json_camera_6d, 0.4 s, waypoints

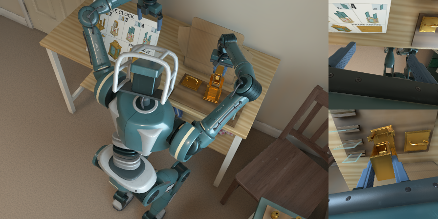R 274 -188 1587, -4 56 83, -94 -31 16, 36. L -72 -426 1563, -4 56 83, 79 53 -32, 110. Base. Camera 1401, 4 -56 -83
{"right": {"position": [0.274, -0.188, 1.587], "rotation": [-0.346, 0.770, -0.536, -0.938, -0.307, 0.164], "gripper": 0.036}, "left": {"position": [-0.072, -0.426, 1.563], "rotation": [0.618, -0.635, 0.464, 0.785, 0.530, -0.321], "gripper": 0.110}, "base": [0.000, 0.000, 0.000]}

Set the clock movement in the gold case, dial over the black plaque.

{"right": {"position": [0.271, -0.164, 1.622], "rotation": [-0.343, 0.769, -0.539, -0.938, -0.310, 0.155], "gripper": 0.026}, "left": {"position": [-0.072, -0.426, 1.563], "rotation": [0.618, -0.635, 0.464, 0.785, 0.530, -0.321], "gripper": 0.110}, "base": [0.000, 0.000, 0.000]}
